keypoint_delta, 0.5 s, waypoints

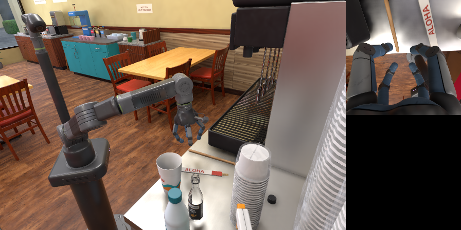R 37 540 747, 9 100 -4, -99 8 -10, 56, tips 0 -41 147, 31 0 147, 0 31 147, -31 0 147. Camera 633, -3 49 87, 100 6 0

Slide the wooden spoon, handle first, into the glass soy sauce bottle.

R554546495433509517510494513t500517497i486500495m500486495r514500495
